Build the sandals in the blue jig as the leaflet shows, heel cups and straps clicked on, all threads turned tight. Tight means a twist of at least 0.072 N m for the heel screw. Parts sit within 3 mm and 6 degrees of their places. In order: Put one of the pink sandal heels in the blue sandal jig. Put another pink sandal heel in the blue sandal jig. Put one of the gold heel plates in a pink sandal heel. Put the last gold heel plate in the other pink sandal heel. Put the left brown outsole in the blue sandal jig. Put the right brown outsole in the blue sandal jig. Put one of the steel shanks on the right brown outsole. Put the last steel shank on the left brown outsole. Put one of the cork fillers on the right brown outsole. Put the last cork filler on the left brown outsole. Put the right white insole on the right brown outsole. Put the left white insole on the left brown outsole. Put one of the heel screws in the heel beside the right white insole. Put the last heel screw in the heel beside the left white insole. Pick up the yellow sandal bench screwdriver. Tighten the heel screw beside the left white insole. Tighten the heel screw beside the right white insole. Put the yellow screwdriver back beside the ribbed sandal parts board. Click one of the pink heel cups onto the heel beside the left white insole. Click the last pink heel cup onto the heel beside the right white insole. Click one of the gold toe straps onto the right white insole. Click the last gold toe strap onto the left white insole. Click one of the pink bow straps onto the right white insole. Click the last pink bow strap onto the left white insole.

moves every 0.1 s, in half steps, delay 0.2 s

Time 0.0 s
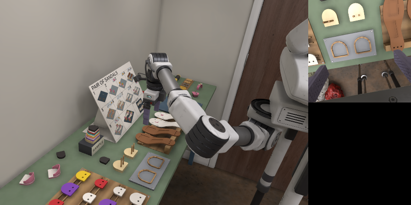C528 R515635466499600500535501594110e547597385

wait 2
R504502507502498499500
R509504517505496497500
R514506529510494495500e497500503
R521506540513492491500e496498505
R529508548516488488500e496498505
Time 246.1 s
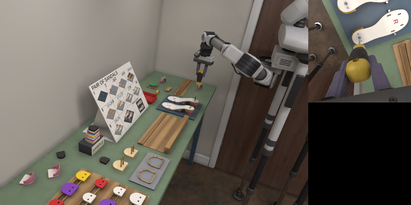C528 R589639605498600501414498551031e619588520

hold
R500506500500510500500
R501512498501528498500
R501510498501564498500
R500504500500596500500
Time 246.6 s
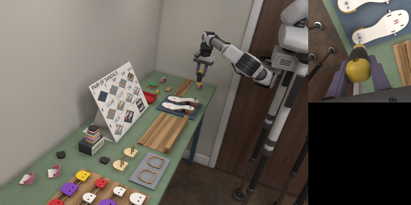C528 R589639605499600501415498553031e619588520

R502502501500614500500e475554501
R500502500500612500500e480544503
R500502500501586498500e494516500
R500502500501556498500e504492499
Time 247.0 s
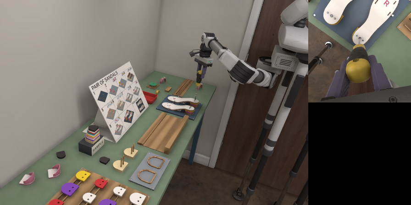C528 R589640605499600500461499592031e614598520

R500502500501542498500
R500502500500538500500
R500502500501538498500e494514500
R500502500501544498500e502494501
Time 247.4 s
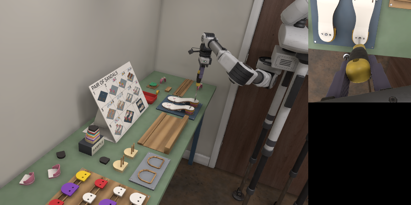C528 R589640605499600501510500599031e614599520

R500502500500570500500e502496499
R500502500500598500500e503498497
R498502499501614498500e498506501
R498502501501612498500e502494501
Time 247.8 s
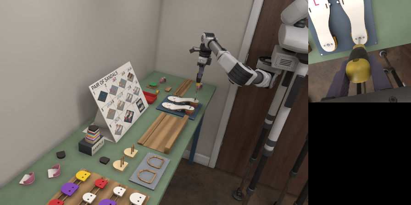C528 R589640605499600501546500589031e613600520

R499502502500586500500e502494501
R500502500500556500500
R500502500500542500500
R500502500501538498500e498504499
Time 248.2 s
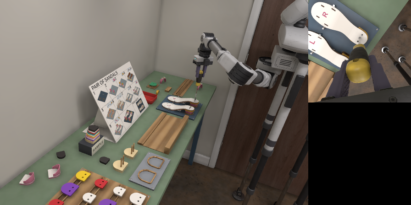C528 R589640605499600501594501534031e614599520

R499502502500538500500e509478498
R500502500500544500500
R499502502500570500500e493512502
R499502502501598498500e496508501
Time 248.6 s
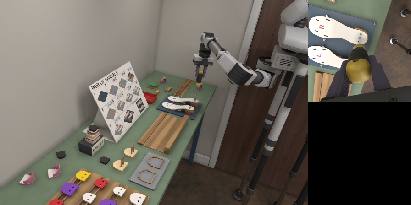C528 R589640605499600501600501504031e614599520

R499502502501614498500e499498502
R499502502500618500500e500498500
R499502502500618500500e498504499
R501502502500616500500e498504499
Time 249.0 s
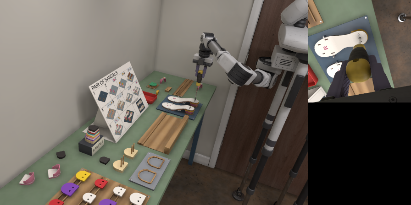C528 R589640605499600500582501443031e613600520

R501502502502616501500e501504498
R501502502501618498500e498504499
R501502502501618498500e501500498
R502502501502608499500e500504500
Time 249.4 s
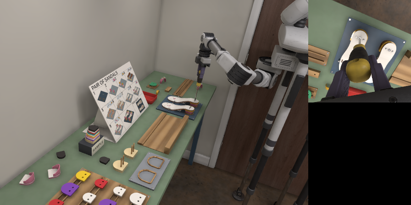C528 R589640605499600500511500401031e613600520

R502494501502562499500
R500488500502506501500
R500488500500448500500e513468500
R498494499500404500500
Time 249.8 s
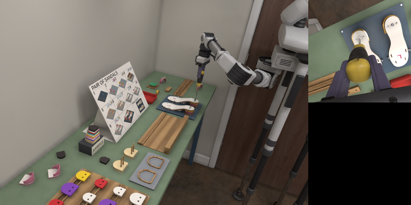C528 R589640605499600501444500417031e612600520

R498498499500386500500
R498500499500382500500
R499500498500382500500e510482501
R499498498500388500500
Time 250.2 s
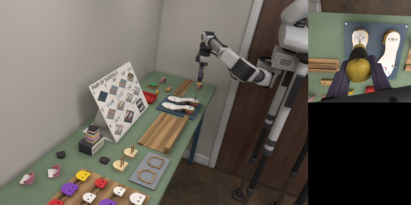C528 R589639606499600501498501400031e616593520

R498498499500414500500e500500500
R498500499500442500500e494510500
R500500500500458500500
R501500498500462500500
